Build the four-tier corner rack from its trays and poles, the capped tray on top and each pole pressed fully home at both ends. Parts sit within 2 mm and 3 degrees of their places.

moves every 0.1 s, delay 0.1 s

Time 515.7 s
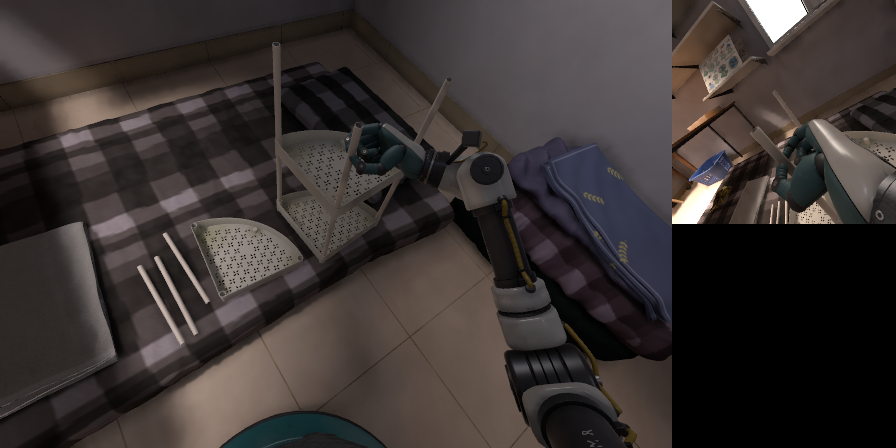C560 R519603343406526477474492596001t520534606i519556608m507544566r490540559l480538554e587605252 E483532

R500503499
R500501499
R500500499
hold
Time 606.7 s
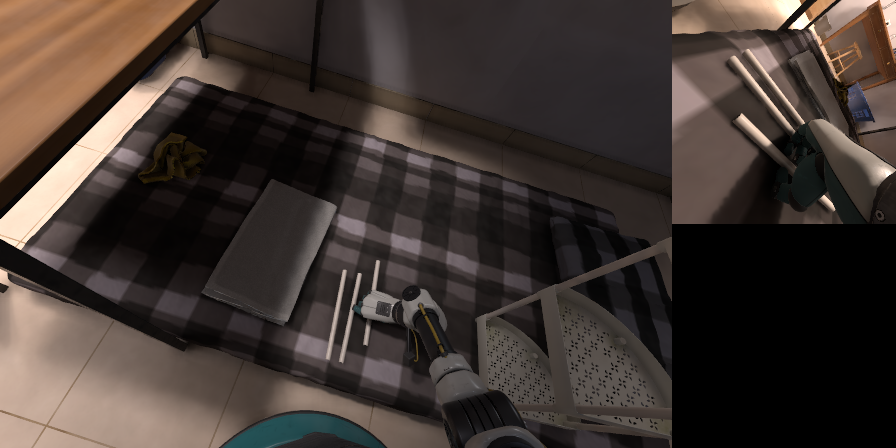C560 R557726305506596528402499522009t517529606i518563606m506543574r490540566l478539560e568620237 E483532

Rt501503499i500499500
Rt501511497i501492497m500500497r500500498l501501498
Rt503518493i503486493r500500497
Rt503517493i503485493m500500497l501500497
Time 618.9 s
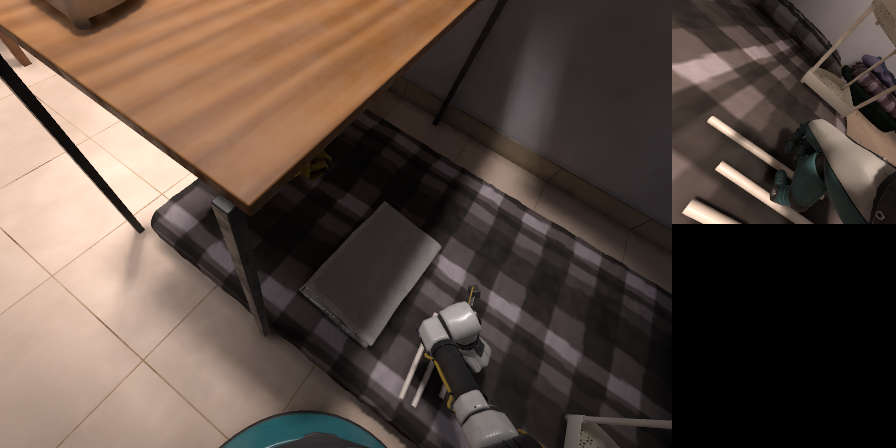C560 R617714273499600501585501448015t517526607i517569608m506544574r490540566l479539560e576619223 E483532

R501500495
hold
hold
R499508499
R499519499
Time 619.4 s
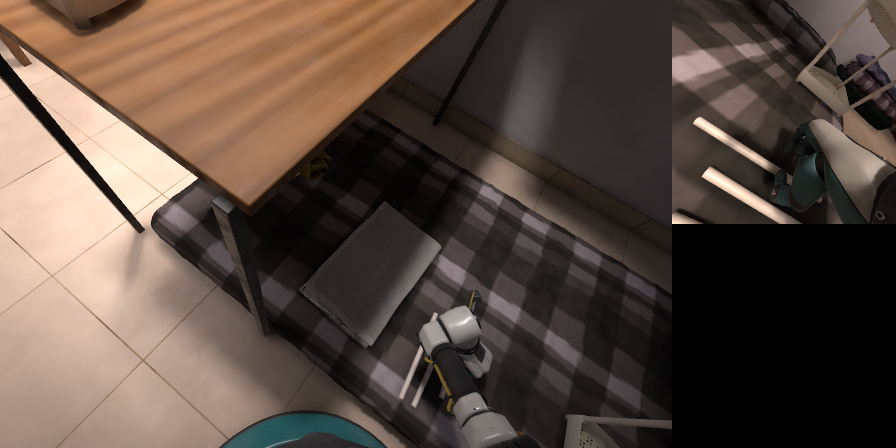C560 R618715272500600500585500447015t517526607i517569608m506544574r490540566l479539560e575620224 E483532

R498522499
R499517500
R499513499
R500510499
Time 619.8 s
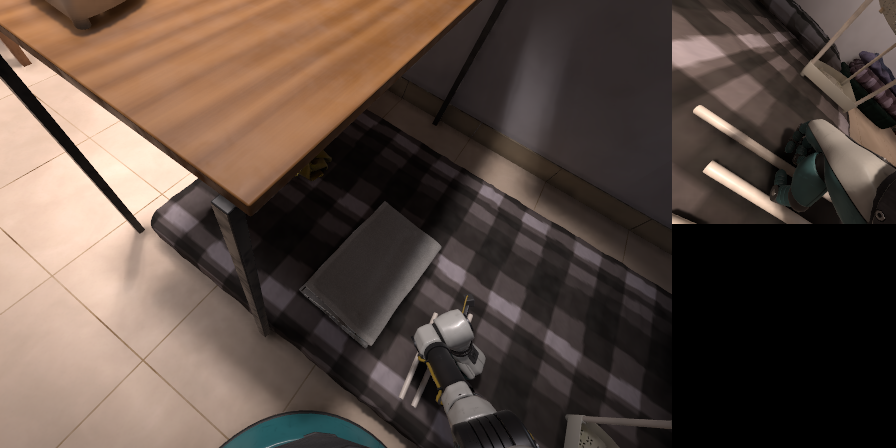C560 R617724272500600500585500447015t517526607i517569608m506544574r490540566l479539560e569620234 E483532

R500505499
hold
Rt501500500i500500501
hold
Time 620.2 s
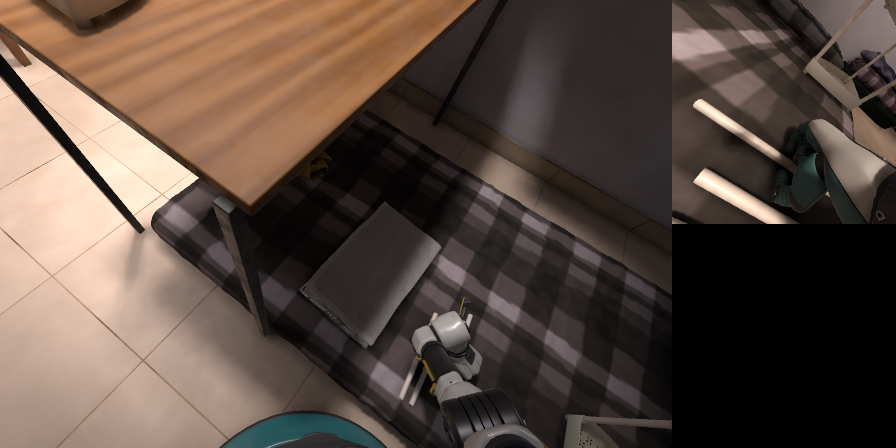C560 R618726272500600500585500447015t516526606i517568607m506544574r490540566l479539560e568619237 E483532

Rt501504500i500496501
hold
Rt501504501i500496501
Ri500496501
Rt501502501
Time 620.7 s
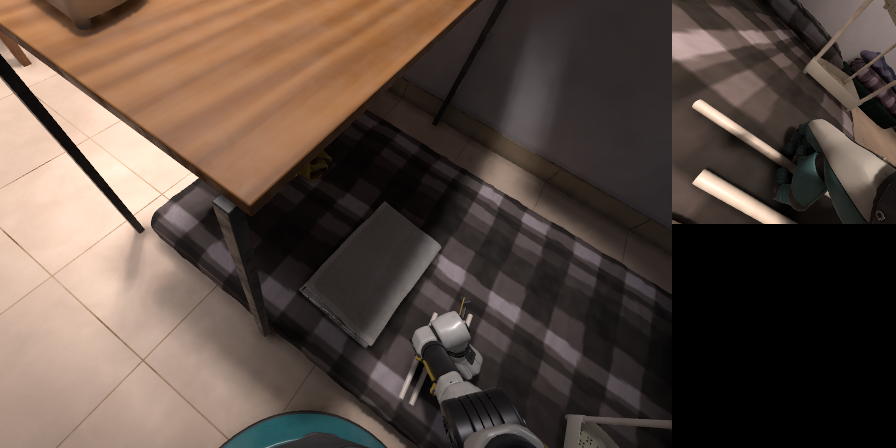C560 R618726272500600500585500447010t517529606i518564607m506544574r490540566l479539560e568619238 E483532

Rt501502500i501496501
Rt501503500i501496501
Rt500503500i500496501
Rt500503501i500496501
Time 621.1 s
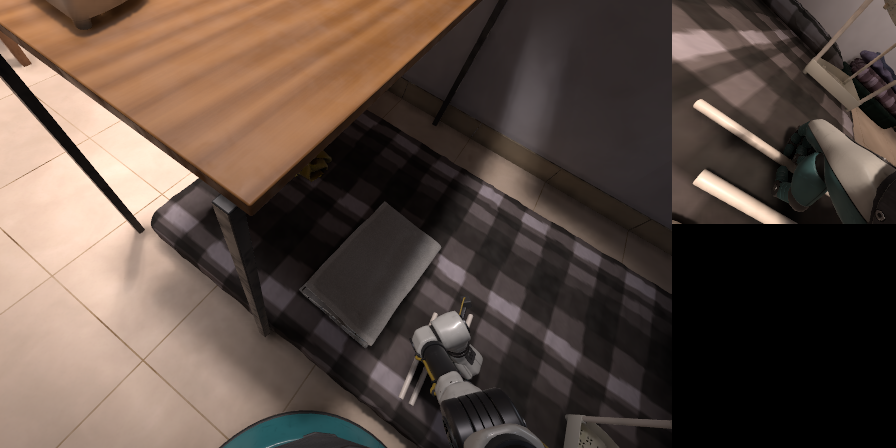C560 R618726272500600500585499447005t517532606i519561607m506544574r490540566l479539560e568619237 E483532

Rt500503501i500496501
Rt501502499i501498499
Rt502509495i502491495m500500497r500500497l500500498
Rt502516491i503485491
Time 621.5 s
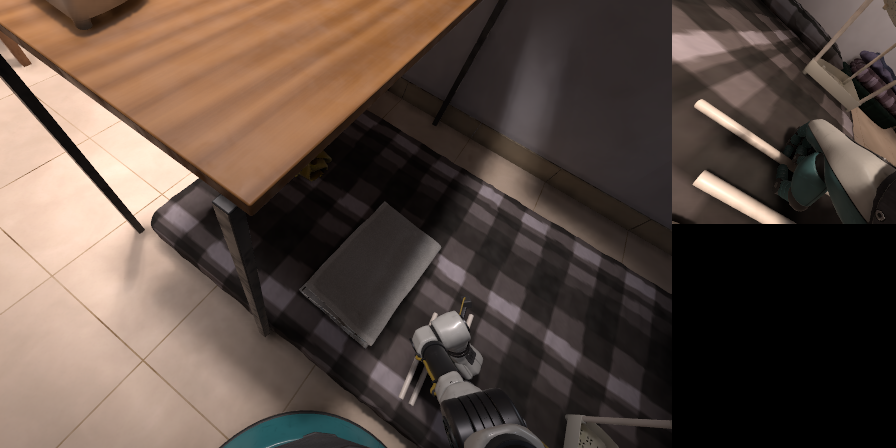C560 R618726272500600500585500447002t518534606i519559607m506544574r490540566l479539559e568619238 E483532

Rt502517490i503484491m500500497r500500497l501500497
Rt502517491i503484492m500500497r500500497
Rm500500497l501501498
Rm500500497r500500497l500500498
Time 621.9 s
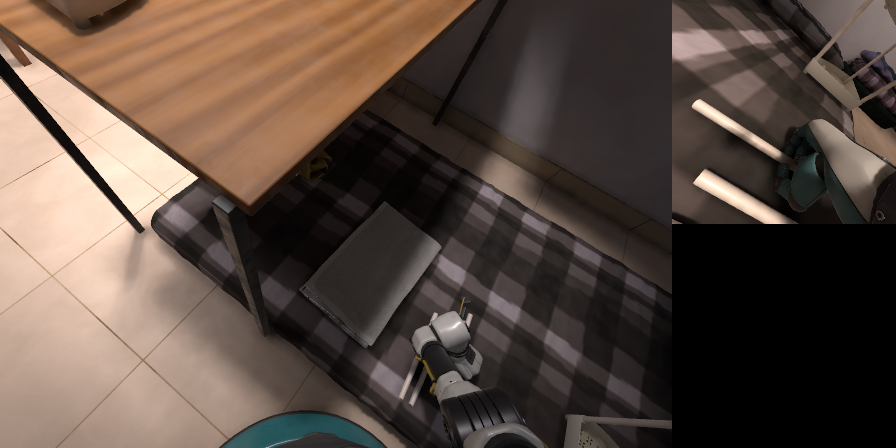C560 R618726272500600500585500447000t518536605i519558606m506544569r491540562l479539556e567619238 E483532

Rm500500497l500500498
Rm500500497r499500497l500500498
hold
R498498499m500500497r500501498l500501498
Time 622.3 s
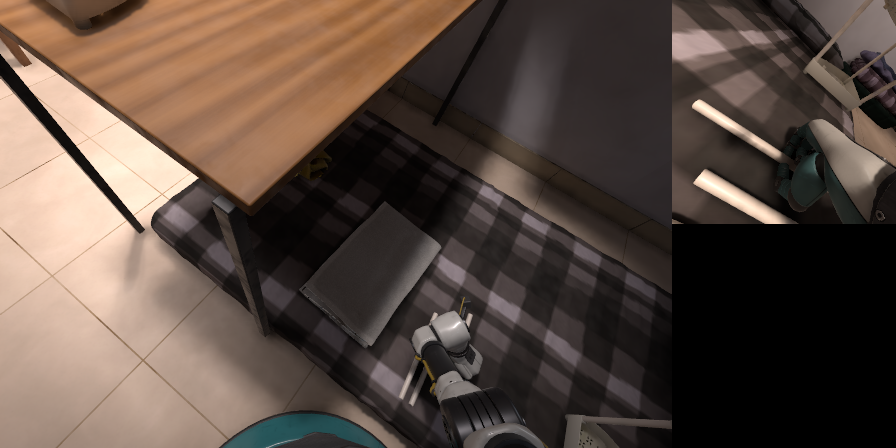C560 R618726272500600500585500447000t518536605i519558606m506544566r490540559l479540554e568619238 E483532

hold
R498498499
Rt502517490i503484490m500501499r499501499l500501499
hold
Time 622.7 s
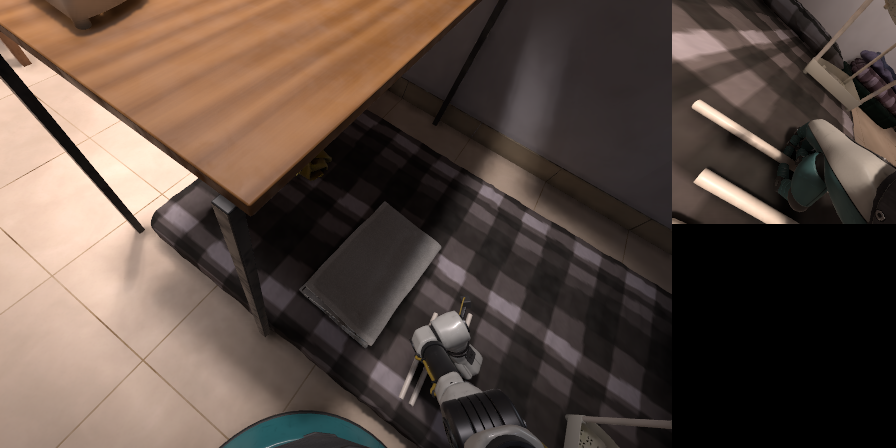C560 R618726272500600500585500447000t518536605i519558606m506544563r490541557l479541552e568620237 E483532

hold
Rr500502499
hold
hold
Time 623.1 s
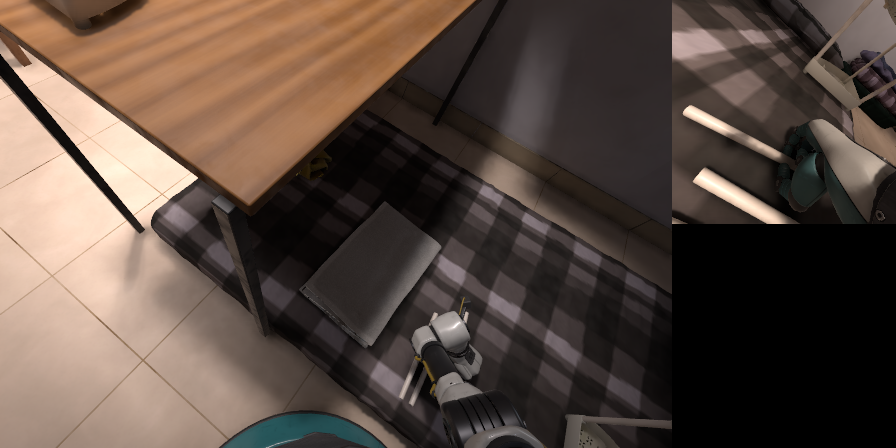C560 R617726272500600500585500447000t517536605i520558606m506545562r490543556l478542551e568620237 E483532

hold
R499497500
hold
hold
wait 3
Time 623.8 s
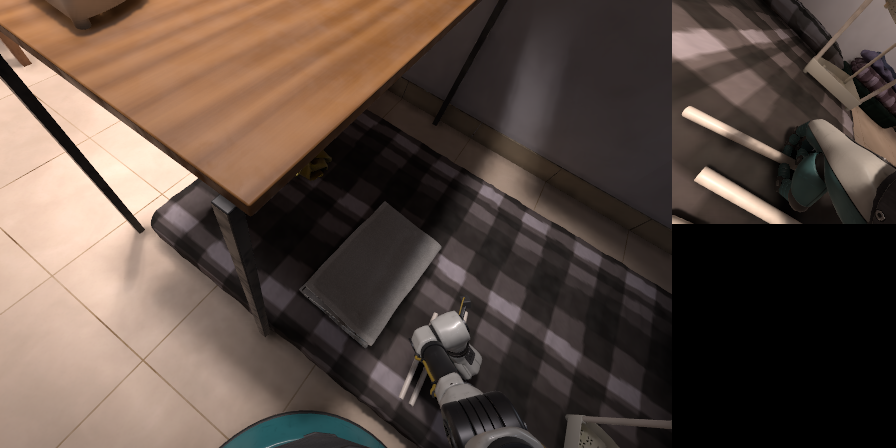C560 R617726272500600500585500447000t517536605i520558606m506545562r490543556l478542551e568620236 E483532

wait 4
R500497499t504516490
hold
hold
hold
R499497499l501498502
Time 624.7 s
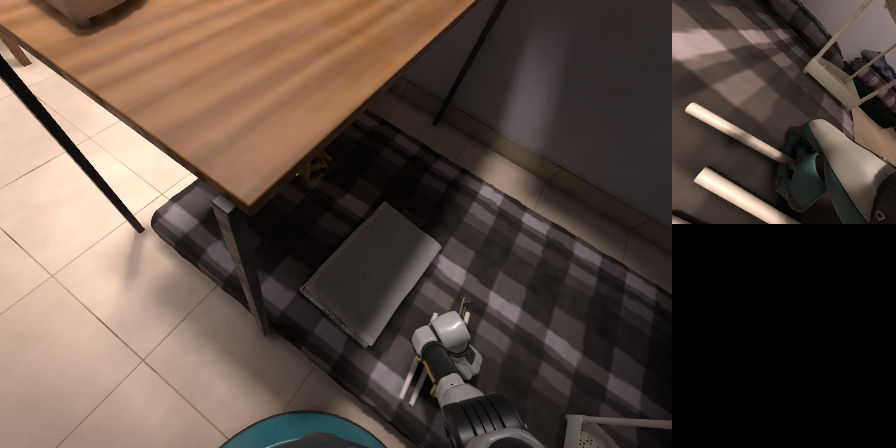C560 R617726272500600500585500447000t518536605i520558606m506545562r490543556l478542551e568620236 E483532

hold
Rl502498502
Rl502498502
hold
hold
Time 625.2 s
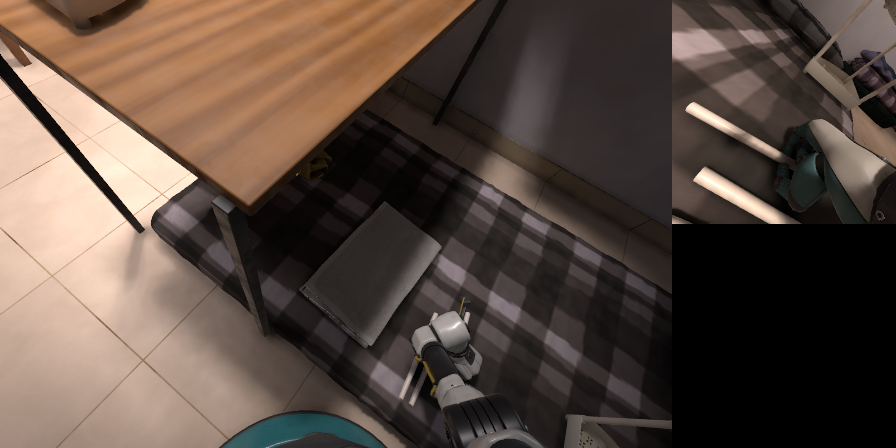C560 R617726272500600500585500447000t518536605i520558606m506545562r490543556l480538554e568620235 E483532

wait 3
R501492500
R501485500
R501479499
R500476499
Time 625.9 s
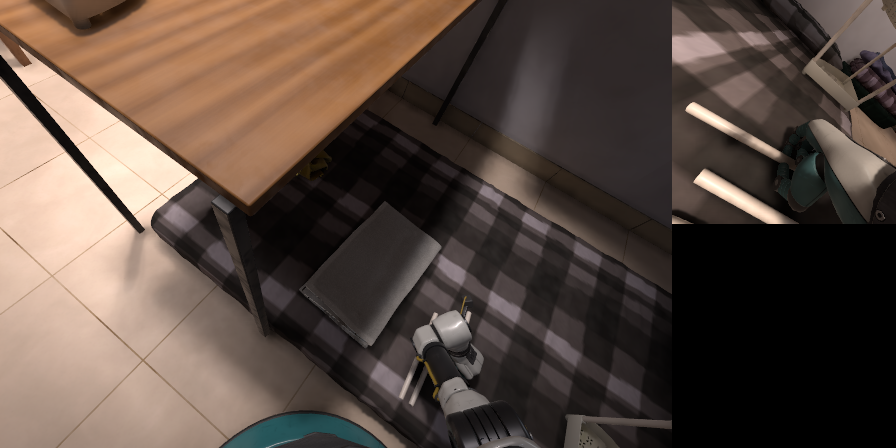C560 R617723272500600500585500447000t518536605i520558606m506545562r490543556l480538554e571620229 E483532

R500475500
R499477500
R500485499
hold
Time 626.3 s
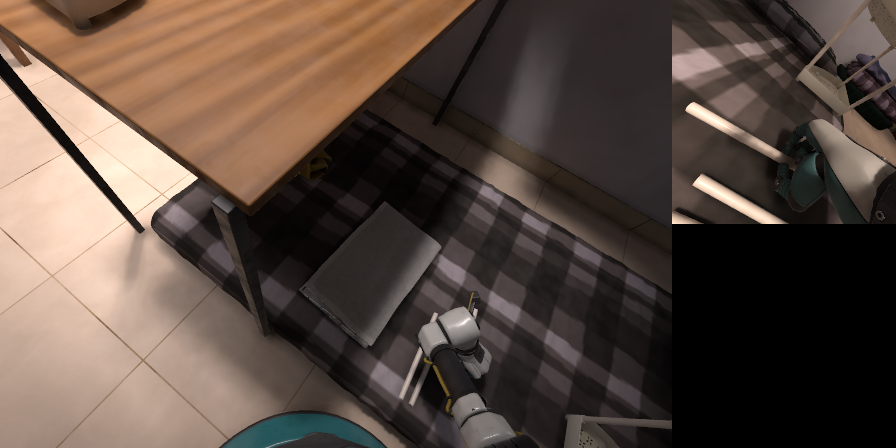C560 R617714272500600500585500447000t518536605i520558606m506545562r490543556l480538554e576619221 E483532

hold
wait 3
R500499500
hold
hold
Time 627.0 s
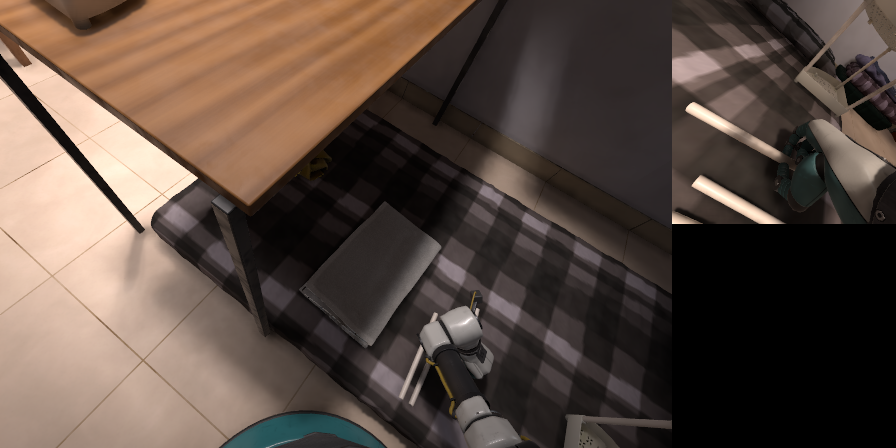C560 R617714272500600500585500447000t518536605i520558606m506545562r490543556l480538554e576619221 E483532

R500498500
hold
R500497501
R501493505500496499500
R501488511499492499500
R502482517498488498500
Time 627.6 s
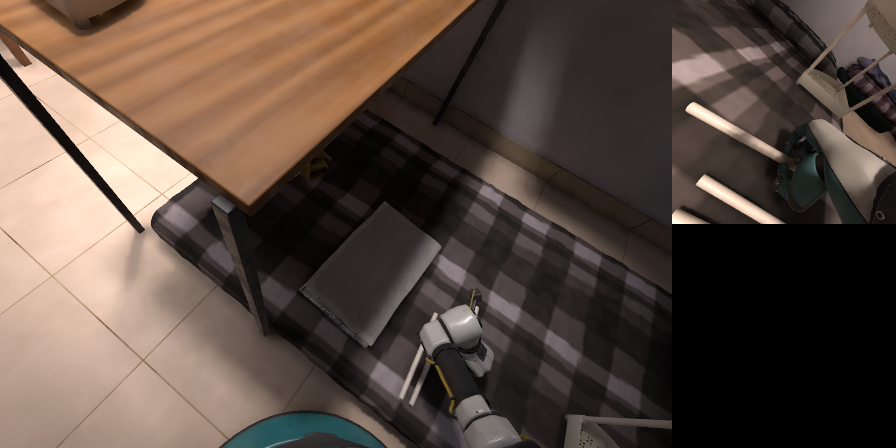C560 R618712274501600499588499452000t518536605i520558606m506545562r490543556l480538554e577619221 E483532

R502477522498485498500
R502473525498482498500
R501471527497481497500
R499469528497481496500
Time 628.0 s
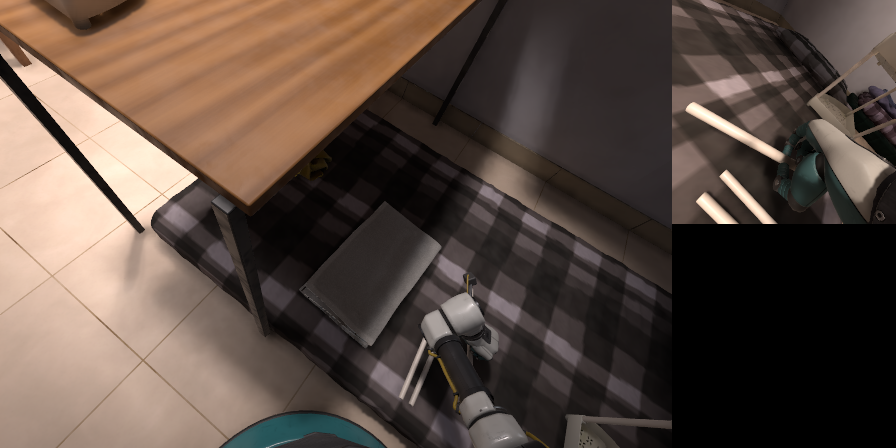C560 R619702284504600496596495474000t518536605i520558606m506545562r490543556l480538554e579618221 E483532

R498467529497481496500
R497466528497481496500
R496465529497481496500
R495464529497481496500
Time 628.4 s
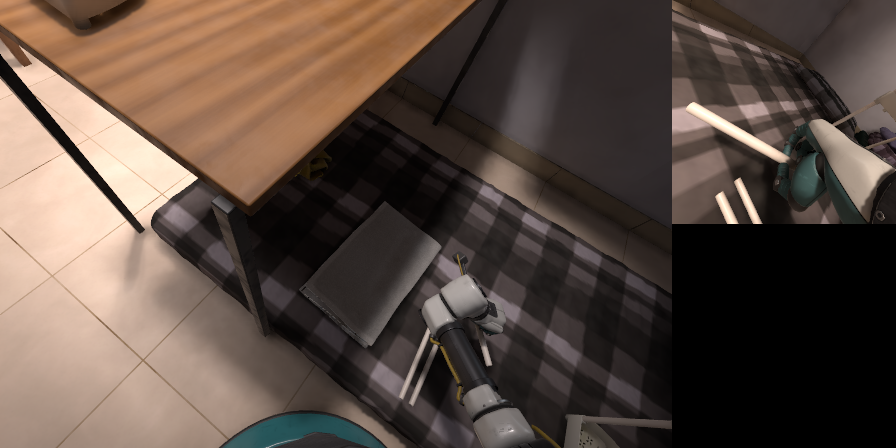C560 R618689296511599493599489502000t518536605i520558606m506545562r490543556l480538554e581617222 E483532

R494462529496481495500
R493460529496482495500
R492459529496482494500
R492458528497482494500
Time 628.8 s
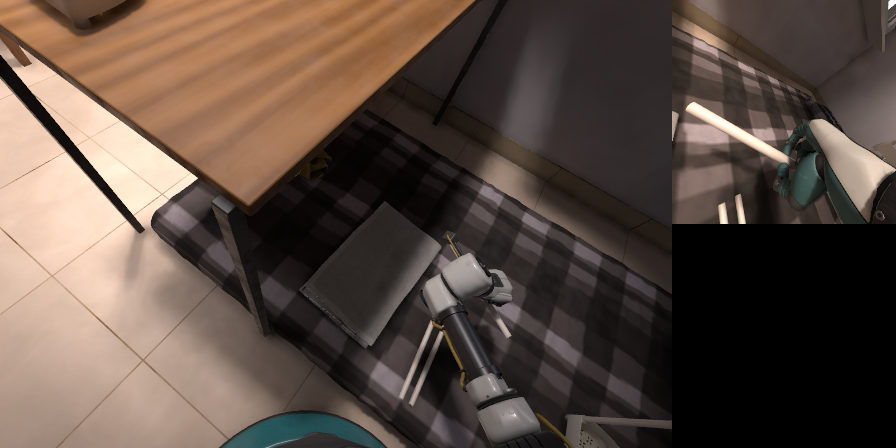C560 R616673308520598491594483528000t518536605i520558606m506545562r490543556l480538554e582616225 E483532

R491456528496481494500
R490455528496482494500
R489453528496482493500
R489452527496482493500
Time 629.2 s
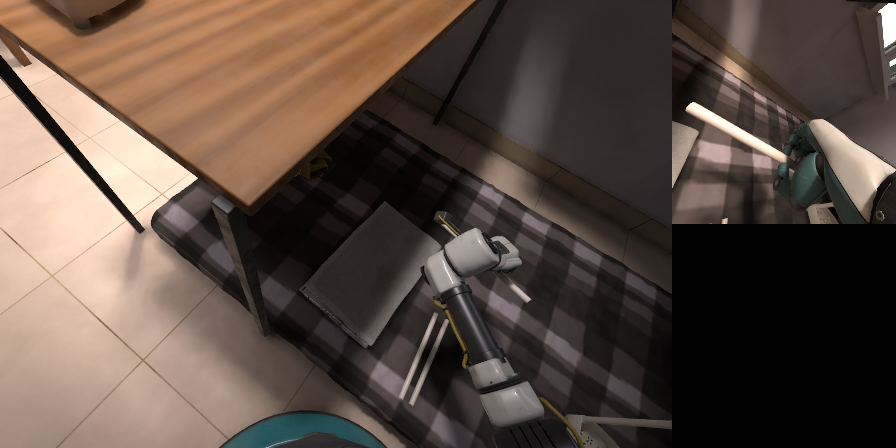C560 R613655320531595493582477553000t518536605i520558606m506545562r490543556l480538554e583615229 E483532

R489451527496482493500
R489451527496482493500
R489450526496483492500
R489449525496483492500
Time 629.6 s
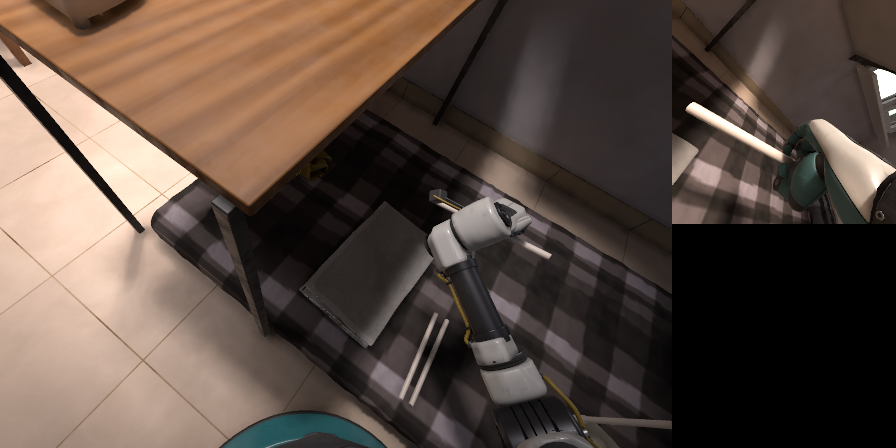C560 R609635332542591496563474573000t518536605i520558606m506545562r490543556l480538554e584613237 E483532

R489448524496483492500
R490449523496483492500
R490448523496482492500
R491447523496482492500
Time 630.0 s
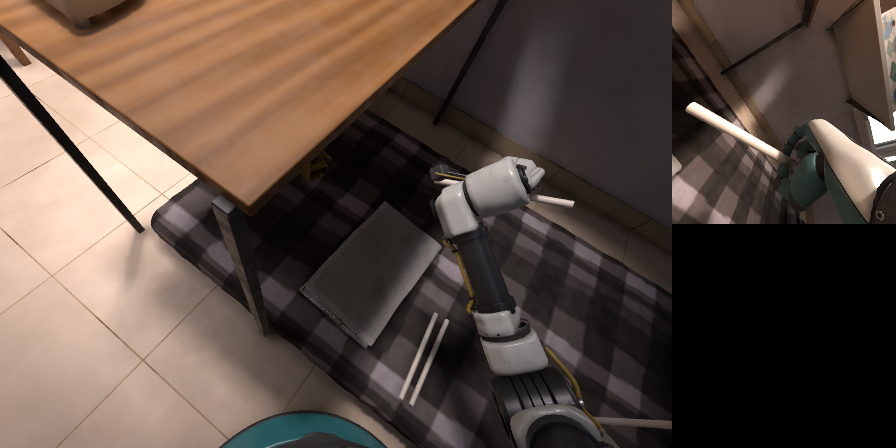C560 R605615342553585502540473588000t518536605i520558606m506545562r490543556l480538554e583610246 E483532

R492447522496483491500
R492448521496483491500
R492449520496483491500
R493448520497482491500
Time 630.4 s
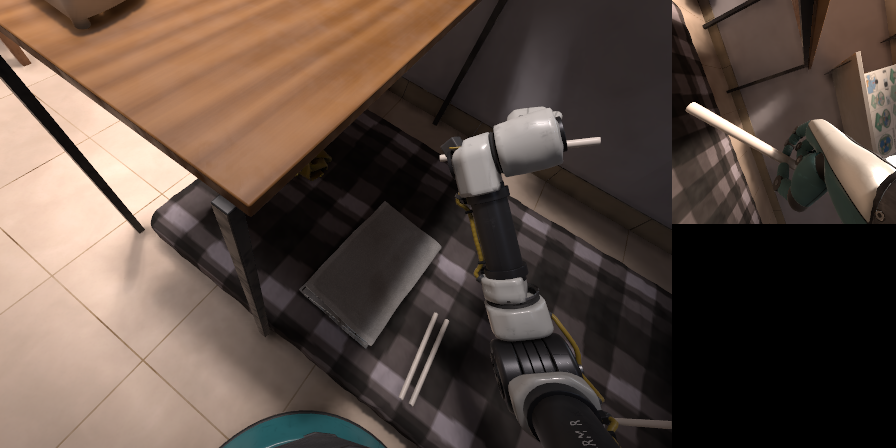C560 R602594352561578511514476596000t518536605i520558606m506545562r490543556l480538554e582604258 E483532

R494449520497482491500
R495449519498482491500
R495451518498483491500
R495451517498483491500
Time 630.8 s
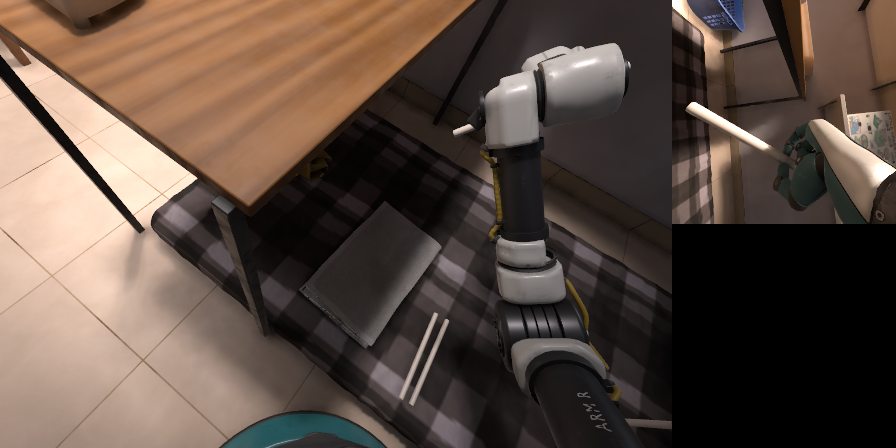C560 R601573360566571524487480597000t518536605i520558606m506545562r490543556l480538554e581596268 E483532

R495451517499483491500
R496452516499482490500
R497453515499482490500
R497455514500483491500
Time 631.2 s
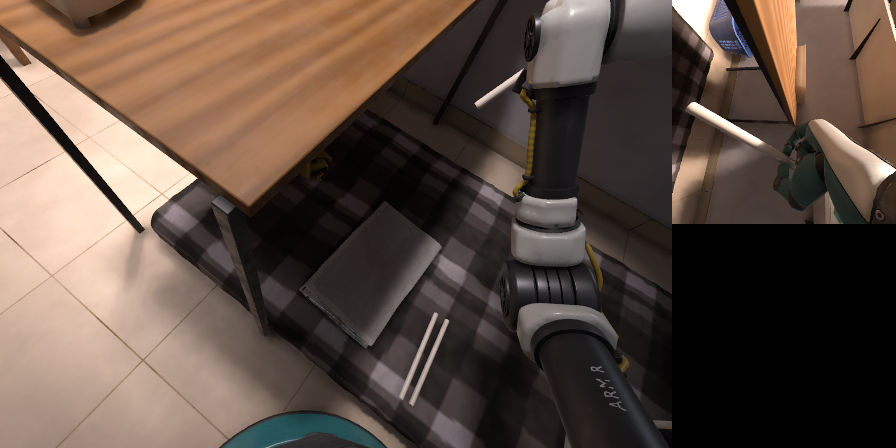C560 R599554368568562539461486591000t518536605i520558606m506545562r490543556l480538554e580585278 E483532

R497456513501483491500
R497459512501483491500
R498463510501485492500
R499471507501488494500
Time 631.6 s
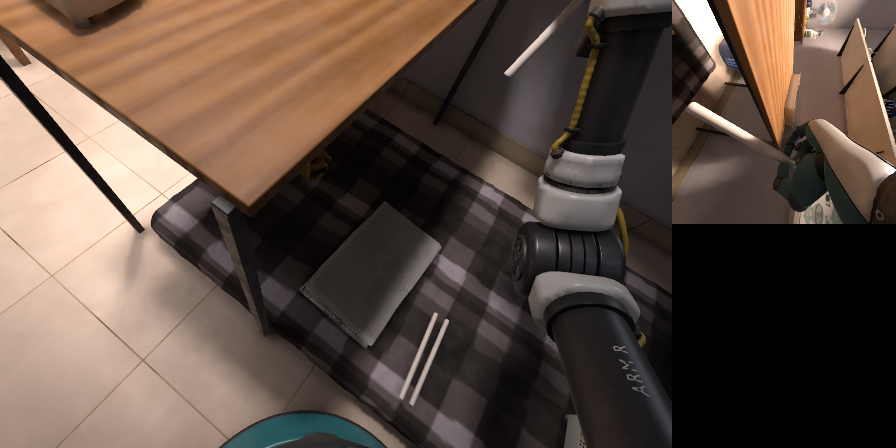C560 R598537374564554555439492579000t518536605i520558606m506545562r490543556l480538554e580574284 E483532

R499479504501491496500
R499488501
R499494500500498499500
hold
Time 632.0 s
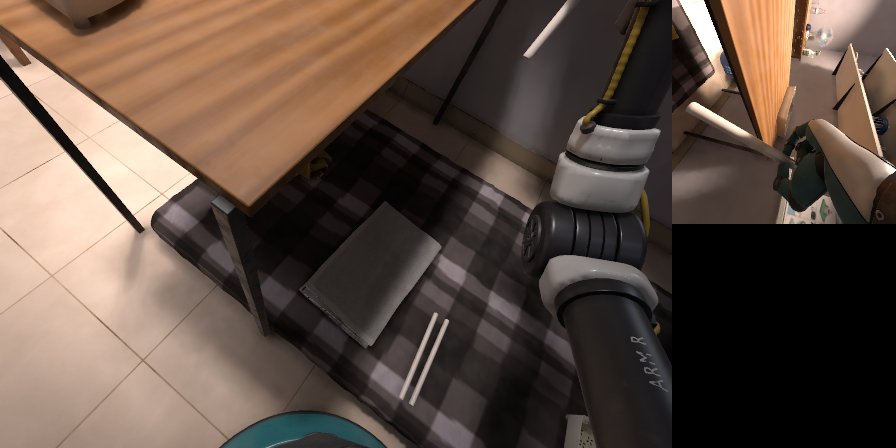C560 R598532376561551560433494574000t518536605i520558606m506545562r490543556l480538554e580570286 E483532

hold
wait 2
R499498498
R499498497
hold
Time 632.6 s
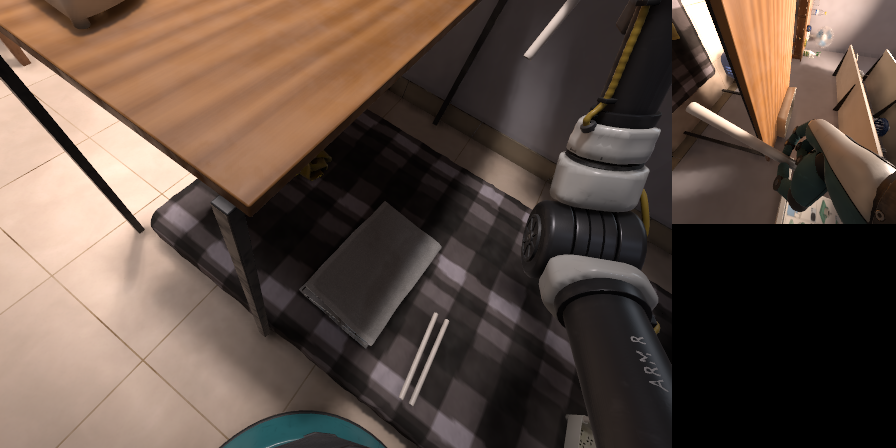C560 R598532376561551560433494574000t518536605i520558606m506545562r490543556l480538554e580570286 E483532

hold
hold
B500500498
B500501491
B499502480
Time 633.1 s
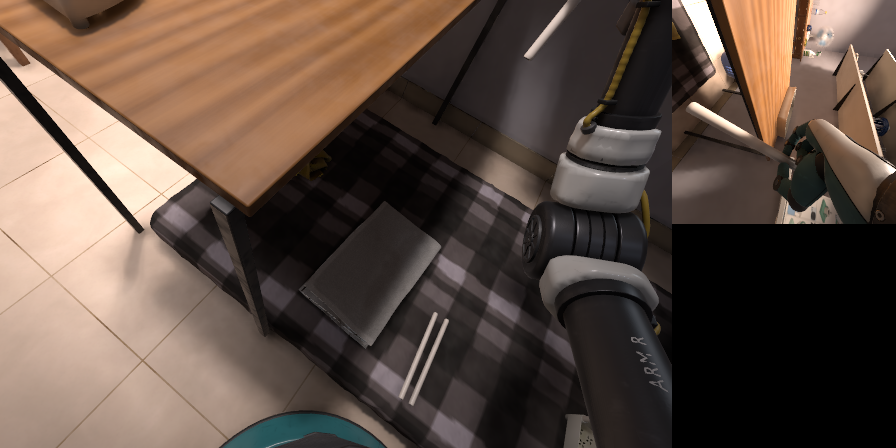C560 R598532376561551560433494574000t518536605i520558606m506545562r490543556l480538554e580570286 E483532

B499504468
B498505458
B498506449
B498506441
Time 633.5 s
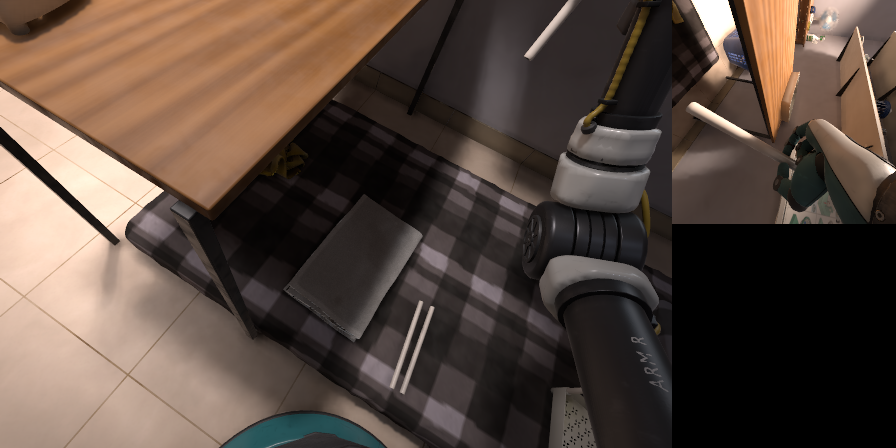C560 R598532376561551560433494574000t518536605i520558606m506545562r490543556l480538554e580570286 E483532

B498507434
R499498499 B498508428
B498509423
B498509419
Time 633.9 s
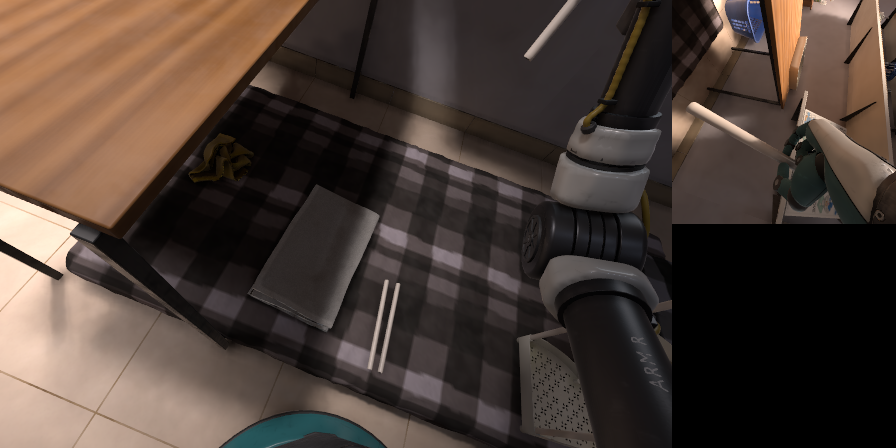C560 R598532376561551560433494574000t518536605i520558606m506545562r490543556l480538554e580570286 E483532

B497509418
B497509417
B498509419
B498509421
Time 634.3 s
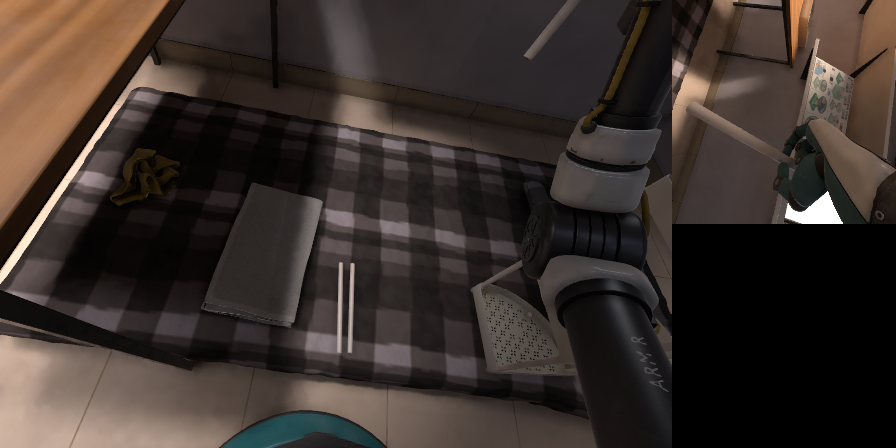C560 R598532376561551560433494574000t518536605i520558606m506545562r490543556l480538554e580570286 E483532

B498509427
B498508432
B498507439
B498506447
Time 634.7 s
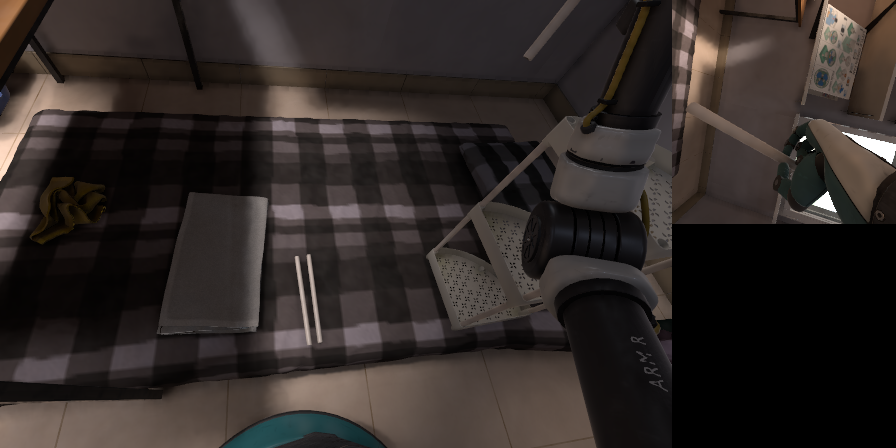C560 R598532376561551560433494574000t518536605i520558606m506545562r490543556l480538554e580570286 E483532

B498505455
B499504466
B499502476
B500501487
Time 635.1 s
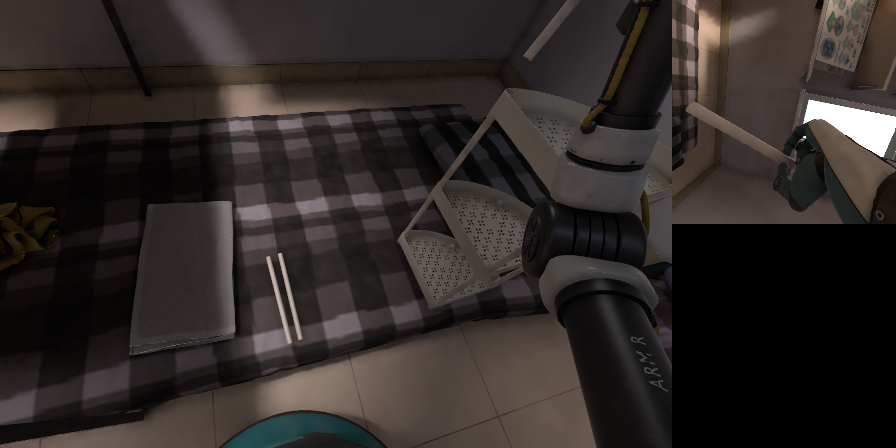C560 R598532376561551560433494574000t518536605i520558606m506545562r490543556l480538554e580570286 E483532

hold
hold
hold
hold
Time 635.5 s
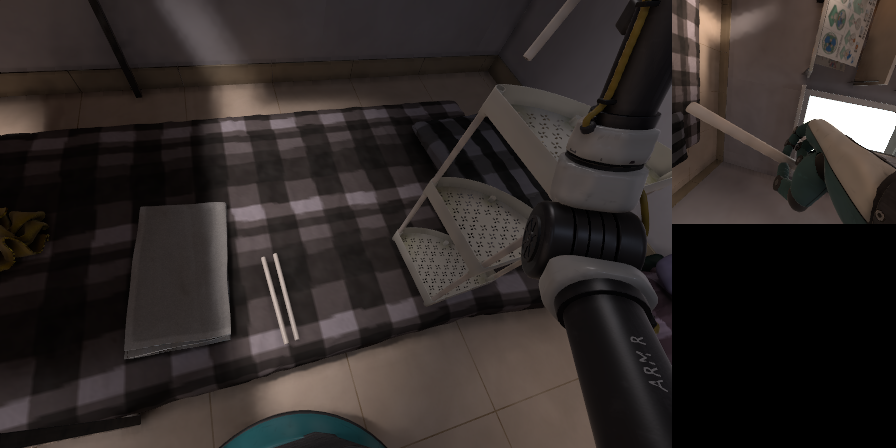C560 R598532376561551560433494574000t518536605i520558606m506545562r490543556l480538554e580570286 E483532

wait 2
E498497
E482480
E456452
E428422
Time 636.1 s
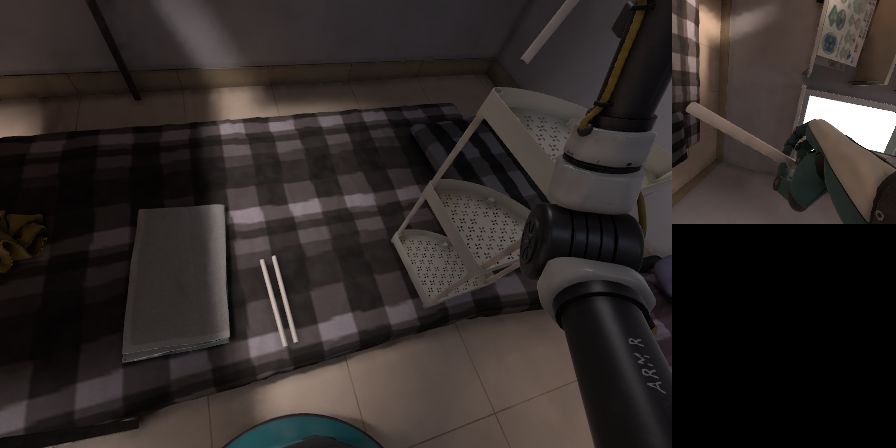C557 R593533378559551562430494572000t518536605i520558606m506545562r490543556l480538554e578571288 E481530

E414407
E421415
E447443
hold
